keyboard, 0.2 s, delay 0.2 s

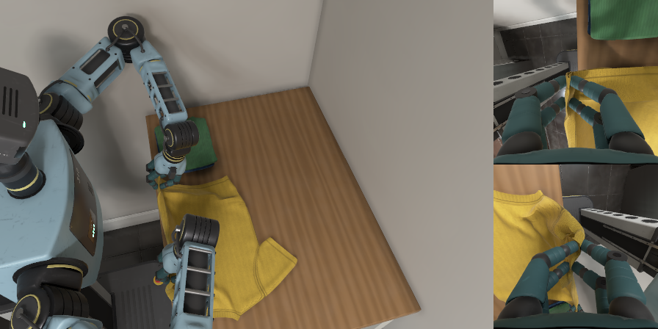R -170 873 304, -37 93 -1, -91 -36 -19, 0, tips 17 -3 130, 19 11 132, -19 0 129, -19 -16 129. L -238 928 592, -37 93 -1, 91 37 19, 0, tips 19 -2 128, 19 -17 129, -19 -20 129, -19 -5 128. Base. Camera 1033, 0 82 57, 100 -1 0

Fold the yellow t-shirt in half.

-
